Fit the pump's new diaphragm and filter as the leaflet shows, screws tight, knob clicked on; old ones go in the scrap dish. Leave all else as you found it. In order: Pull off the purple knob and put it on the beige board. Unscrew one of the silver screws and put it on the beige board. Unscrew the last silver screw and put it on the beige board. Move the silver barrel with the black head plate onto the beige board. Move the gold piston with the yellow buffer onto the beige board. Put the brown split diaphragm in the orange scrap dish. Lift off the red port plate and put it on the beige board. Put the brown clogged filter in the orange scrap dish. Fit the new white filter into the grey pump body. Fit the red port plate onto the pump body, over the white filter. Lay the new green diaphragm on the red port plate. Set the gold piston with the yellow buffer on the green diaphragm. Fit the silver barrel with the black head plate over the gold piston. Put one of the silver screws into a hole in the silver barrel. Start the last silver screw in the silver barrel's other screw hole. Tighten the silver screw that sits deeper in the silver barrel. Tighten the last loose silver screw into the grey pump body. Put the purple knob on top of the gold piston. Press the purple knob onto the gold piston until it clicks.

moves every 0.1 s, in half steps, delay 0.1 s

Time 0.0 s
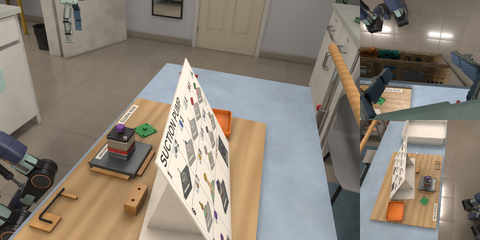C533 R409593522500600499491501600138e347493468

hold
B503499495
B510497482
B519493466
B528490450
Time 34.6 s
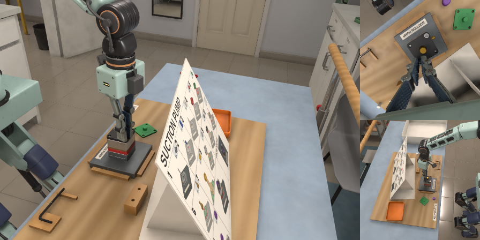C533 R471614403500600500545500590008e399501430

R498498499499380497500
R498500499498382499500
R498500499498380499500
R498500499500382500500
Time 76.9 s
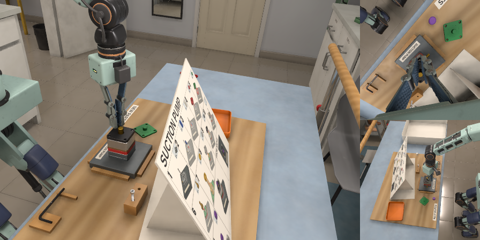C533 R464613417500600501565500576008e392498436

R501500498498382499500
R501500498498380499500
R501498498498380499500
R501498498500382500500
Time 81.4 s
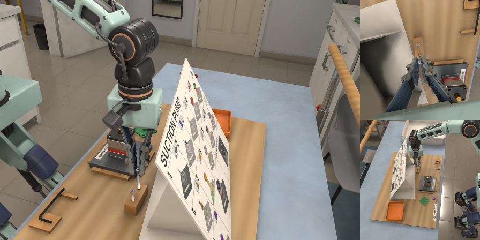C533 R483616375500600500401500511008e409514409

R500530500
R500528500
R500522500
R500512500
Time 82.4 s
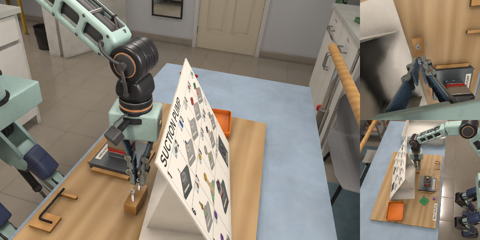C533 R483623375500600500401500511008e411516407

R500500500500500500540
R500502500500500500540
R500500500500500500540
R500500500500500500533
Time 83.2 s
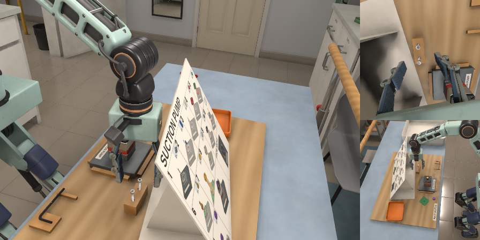C533 R483623375500600500401500511075e411516407

R500488500
R499466502
R492448519500506500500
R481440545500516500500
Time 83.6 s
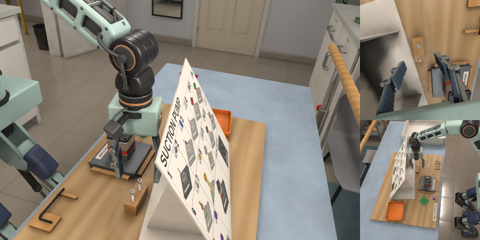C533 R483619375500600500401500511075e410515408

R475444561500538500500
R475454558502570501500
R477470550502592501500
R480484547501596503500
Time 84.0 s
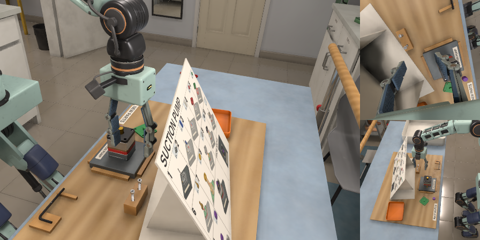C533 R478608387501600500413501549075e402506418

R480494547502598504500
R480498547503600502500
R480500547502598501500
R480500547502598501500
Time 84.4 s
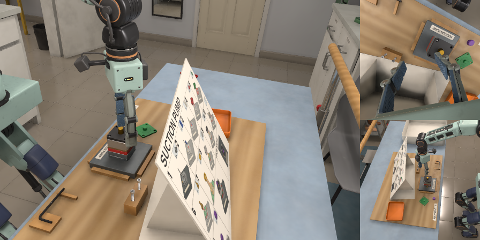C533 R473606397500600500468500595075e398502426

R480508550502586501500
R476520552499562502500
R479538544501538503500
R490554522502516501500
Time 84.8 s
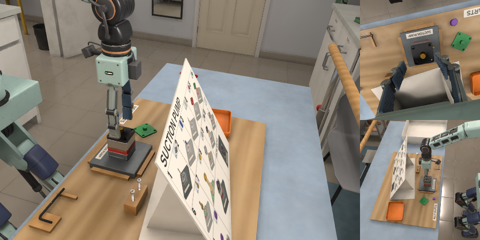C533 R468609409500600500523500597075e394499433

R498556503
R501544498500500500500
R500526500
hold
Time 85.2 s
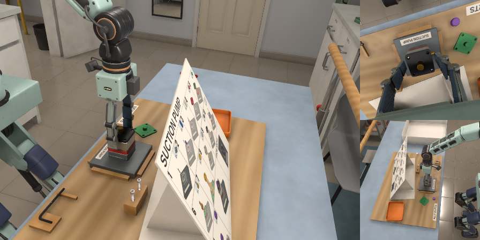C533 R468620410499600500527500596075e398501432

hold
hold
R500500500500500500471
hold
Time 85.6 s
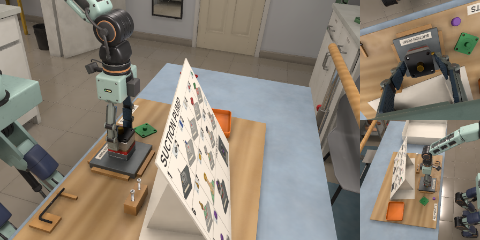C533 R468620410500600500527500596074e399501432

hold
hold
hold
hold
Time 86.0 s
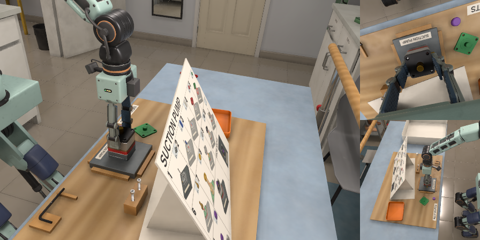C533 R468620410500600500527500596058e399501432

R500490500
R500474500
R501460498
R501454498
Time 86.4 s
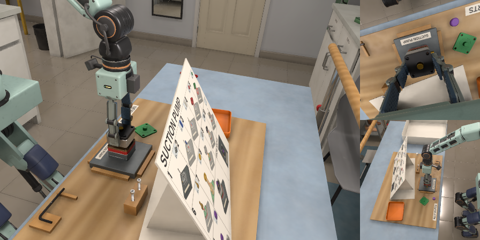C533 R468617410500600500527500596058e398500433

R500454500
R500452500
R505458518
R515470549
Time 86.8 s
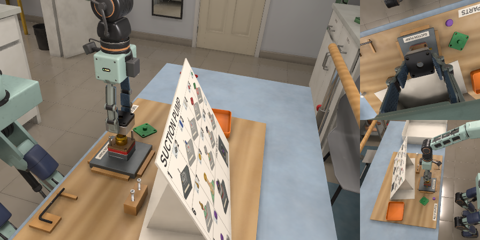C533 R468606411500600500528500596058e392498434

R523484579
R524498595
R526512599
R528524600
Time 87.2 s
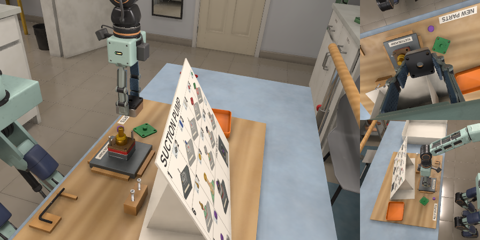C533 R473605430500600499527501596058e394498439

R532532595
R537538591
R550542579
R570542561
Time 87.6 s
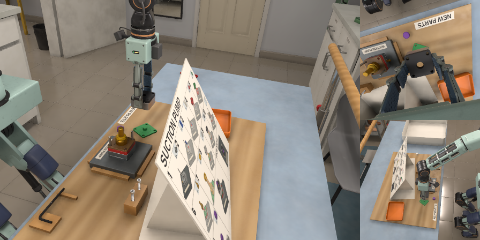C533 R480612448500600499527501596058e401501443

R584542544
R590542536
R579550526
R556566517
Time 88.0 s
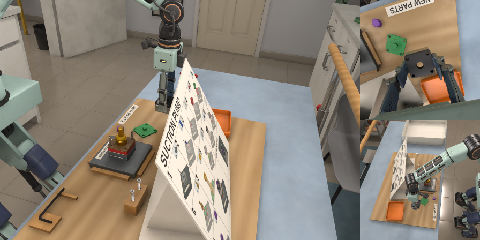C533 R498621458499600499527501596058e418512447

R531566507
R512552501501500498500
R501530498
hold
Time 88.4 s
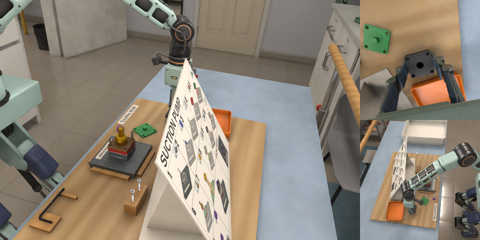C533 R504634460499600500527500596058e428522449

R499504497
hold
hold
R498506499500500500510
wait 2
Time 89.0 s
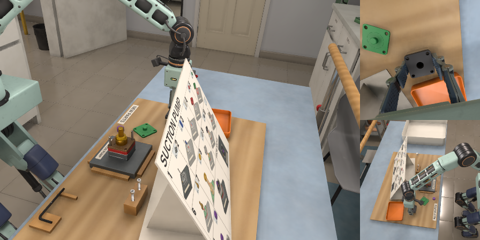C533 R504635460500600500527500596060e428523449

R499498497
R501486498
R500468500
R490450498
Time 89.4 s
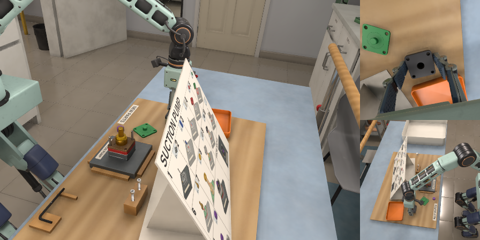C533 R504634459500600500527500596068e428522449

R474440492
R451442483
R423450474
R410454462
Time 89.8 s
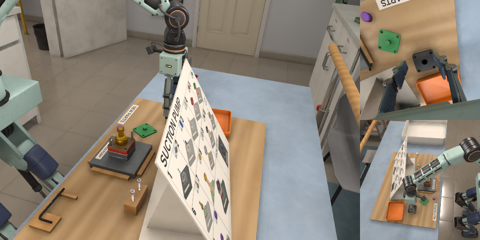C533 R499623458500600500527500596068e420514447

R411454453
R425456436
R443458417
R461464402
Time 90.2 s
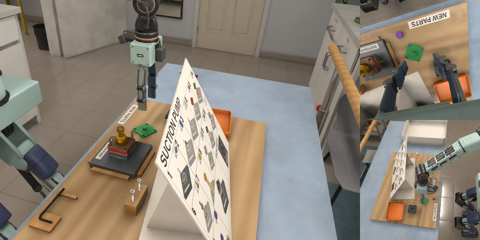C533 R480613447501600500527500596068e402502443

R470472396
R471482395
R470494392500500500500
R475512407
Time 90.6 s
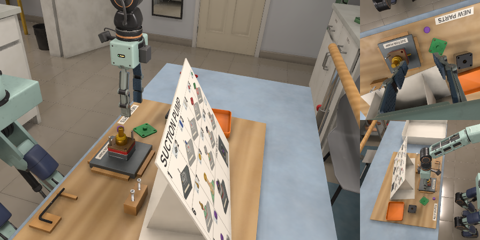C533 R472606425500600501527499596068e394498437

R482534434
R492546465
R496544488497500501500
R498528499
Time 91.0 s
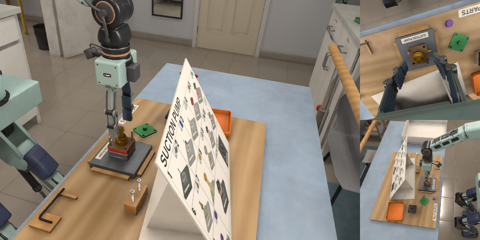C533 R468613410500600501527499596068e396500433

R501512503
hold
hold
hold
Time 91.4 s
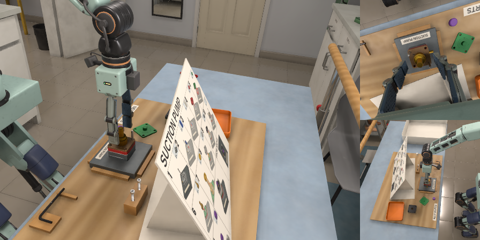C533 R468616410500600500527500596068e397500433

R500500500500500500460
R500500500500500500460
R501500498500500500460
R501500498500500500460
R500500500500500500460
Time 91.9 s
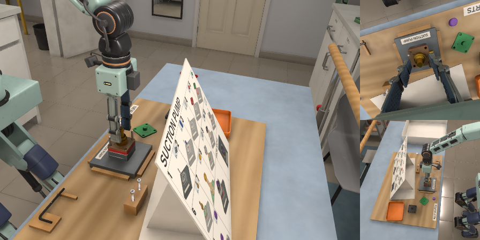C533 R468616410500600500527500596041e397500433

R500500500500500500473
hold
R500500500
hold
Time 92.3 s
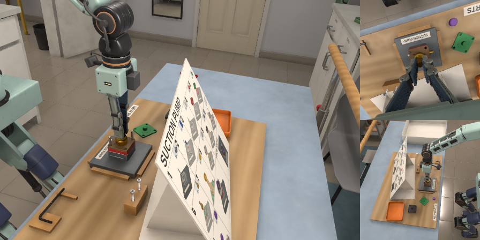C533 R468616410500600500527500596013e397500433

hold
R500490500
R500474500
R500458500
R500448500
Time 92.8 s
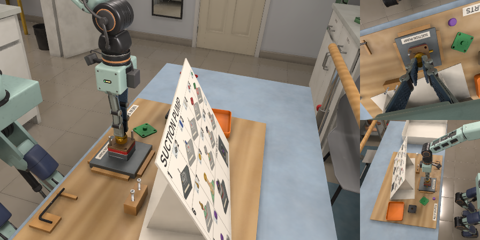C533 R468614410500600500527500596013e395499433

R492444490
R476442471
R458458452
R445488435
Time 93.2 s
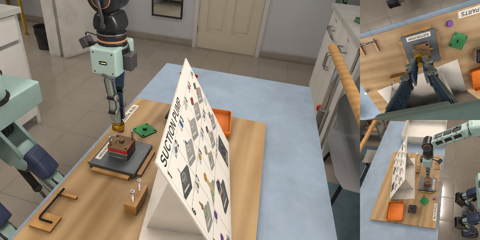C533 R466602407500600500527500596013e389497434

R443524431
R448552437
R456570445
R458578449
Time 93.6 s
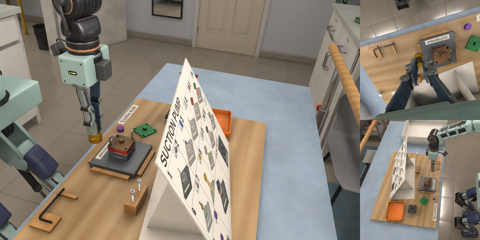C533 R454605393500600501527499596013e385496431

R467580460
R480582476
R490572490
R497552498
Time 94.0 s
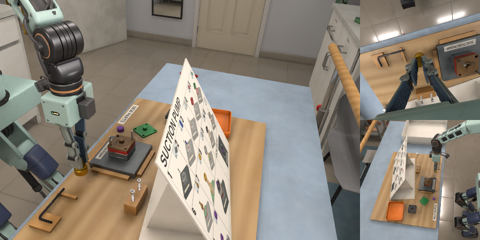C533 R447623385500600501527499596013e391499425

R499530502
R500510500
hold
hold
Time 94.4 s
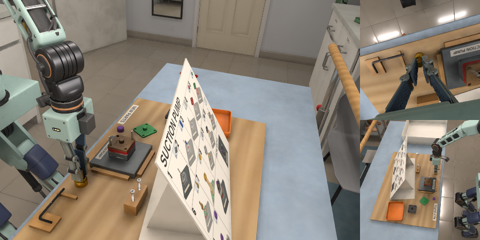C533 R446630385500600500527500596013e395501423

R500504500500500500517
hold
hold
hold
hold
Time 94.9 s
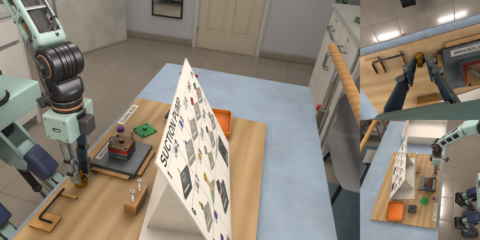C533 R446631385500600500527500596030e395501423

hold
R500490500
R500472500
R503454502
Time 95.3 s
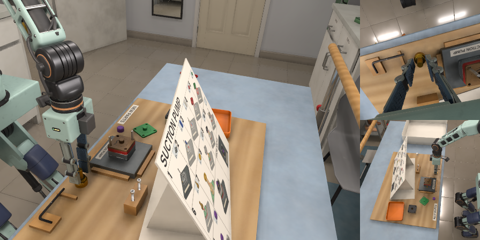C533 R446629385500600500527500596030e395501423

R509444508
R522442525
R540444547
R553454564
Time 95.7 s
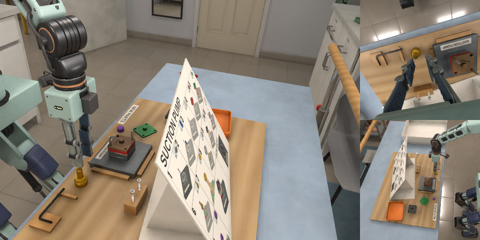C533 R450617388500600500527500596030e389498427

R559468573
R561484574
R562498575
R551520557
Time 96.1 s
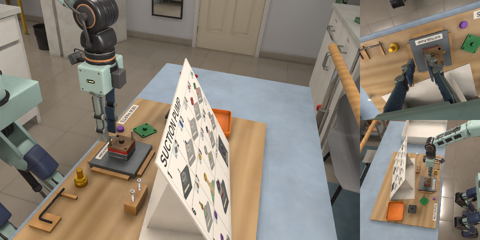C533 R463611404500600500527500596030e391498432

R527544531
R508552510
R500540500
R498524499
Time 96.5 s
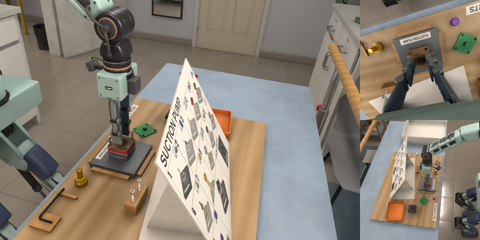C533 R468620410499600500527500596030e398501433

hold
hold
hold
R500500500500500500477
hold
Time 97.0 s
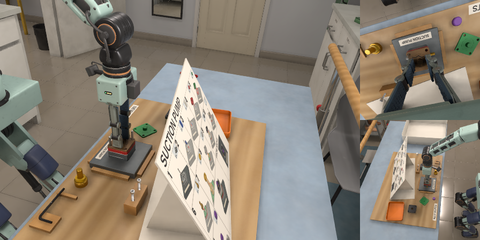C533 R468622410500600500527500596030e399501432

hold
hold
hold
hold
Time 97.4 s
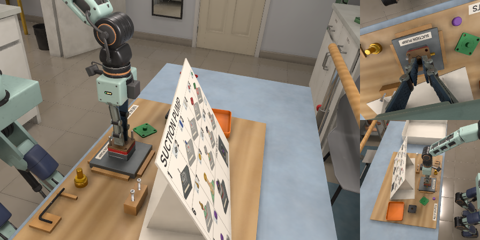C533 R468622410500600500527500596013e399501432

R500490500
R500472500
R500458500
R500454500
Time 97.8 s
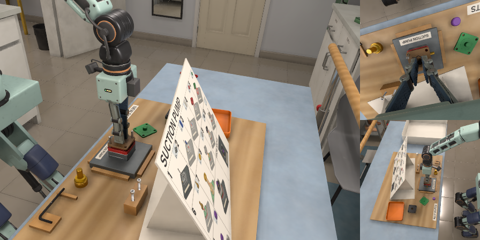C533 R468619410500600500527500596013e398501432

R504458515
R512464542
R523476572500498500500
R529492595500496500500
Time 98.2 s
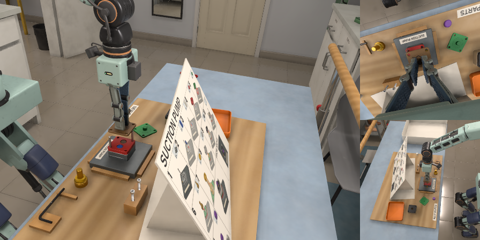C533 R469610414500600500527500596013e394499435

R532506605502496501500
R532512608502496501500
R531516607500496500500
R531520607501496498500
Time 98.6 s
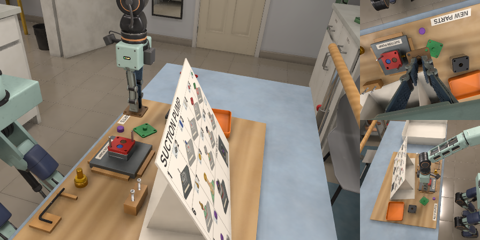C533 R476610436499600500525500597013e398500440

R545522592503496499500
R570524571503496499500
R589524540501496498500
R602522510501496498500
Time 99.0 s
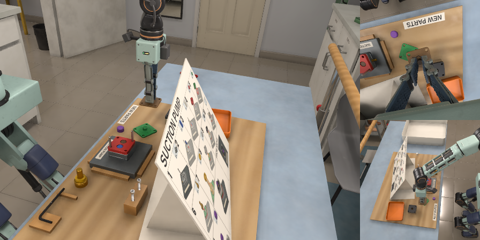C533 R486615456499600500522500598013e409506446

R609522490501496498500
R611522484501496498500
R611520484499496497500
R609520483499496497500
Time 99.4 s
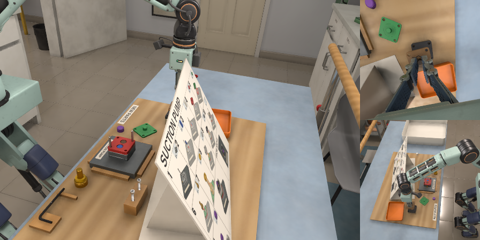C533 R509619456499600500519500598013e427521446

R598530485
R580546487499498497500
R555554492499498497500
R525550495
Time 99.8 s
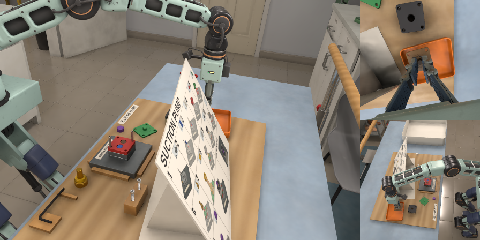C533 R531628453499600500516500599013e446552447

R507534497
R501516498
hold
hold
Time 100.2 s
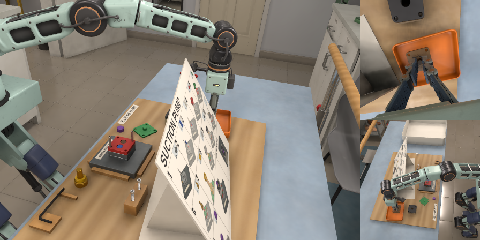C533 R533634453500600500516500599013e446554447

R500502500500500500513
hold
hold
hold
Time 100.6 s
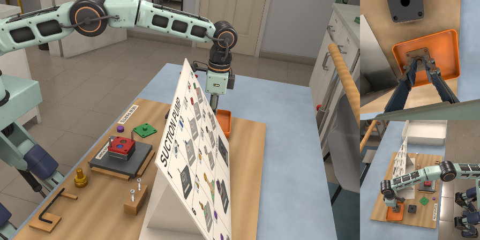C533 R533634453500600500516500599026e446554447

R500490500
R498466499
R486450500
R456458504
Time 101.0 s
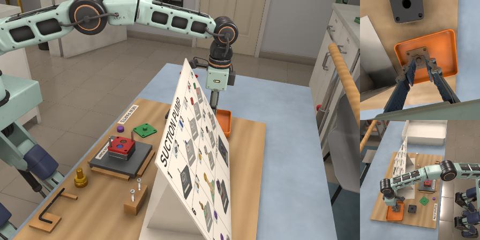C533 R533629453500600500516500599026e446553447

R432468507500502500500
R415472507500504500500
R401476506
R389480508501504503500
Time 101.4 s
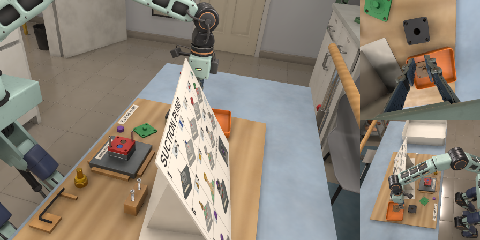C533 R518622454501600500518500598026e435531446

R387478509501504503500
R390478504501504503500
R391478495501504503500
R405478468501504503500
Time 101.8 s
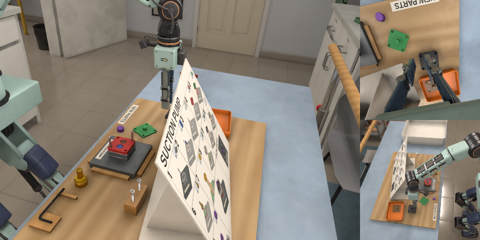C533 R494617455501600500521499598026e417511446

R425478436501504503500
R445480411499504504500
R457482397499504504500
R464486394499504502500
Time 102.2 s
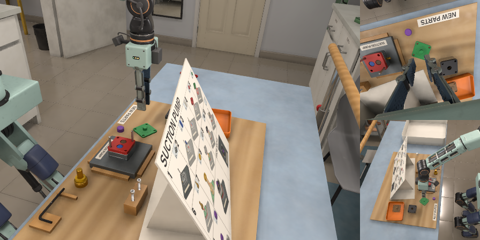C533 R478613440501600500523499597026e401502442

R464492394499504502500
R466498398
R466508401499504502500
R475522427
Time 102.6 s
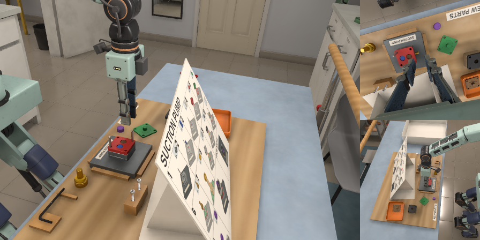C533 R471611418500600500526499597026e396499436

R487536462
R498530489
R498514496
hold
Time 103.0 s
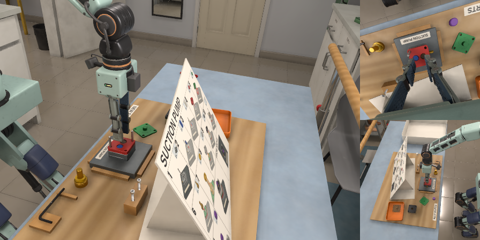C533 R468617410500600500527500596026e397500432

hold
R501506503500500500540
R501512503500500500540
R502516501500500500540
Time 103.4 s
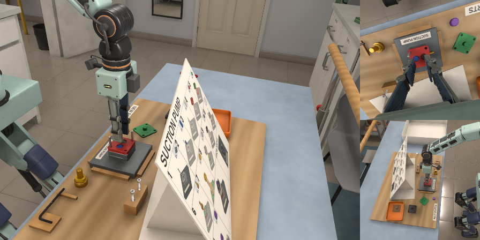C533 R468618410500600500527500596027e397500432

R502516501500500500540
R500516500
R500516500
R500520500
